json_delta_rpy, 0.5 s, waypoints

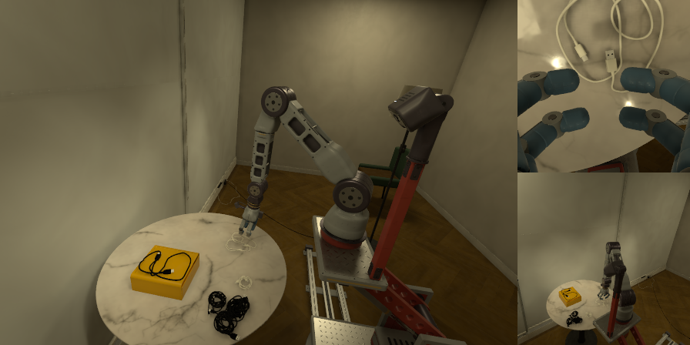R 610 -143 103, 12 -3 -99, -18 -98 1, 30, tips 18 -26 131, 18 21 131, -18 20 131, -18 -21 131. Base. Camera 499 826 835, 8 -92 -39, -99 -13 9

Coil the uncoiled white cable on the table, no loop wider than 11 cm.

{"arm": {"position": {"x": -13.0, "y": 0.1, "z": -8.5}, "rotation": {"roll": 0.3, "pitch": 1.9, "yaw": -6.9}, "grip": 0.17, "thumb": {"thumb_x": 0.0, "thumb_y": 6.9, "thumb_z": -1.1}, "index": {"index_x": 0.0, "index_y": -2.9, "index_z": -1.0}, "middle": {"middle_x": 0.0, "middle_y": -3.7, "middle_z": -1.1}, "ring": {"ring_x": 0.0, "ring_y": 3.4, "ring_z": -0.5}}, "base": {"forward": 0.0, "left": 0.1, "turn_left": 0.0}}
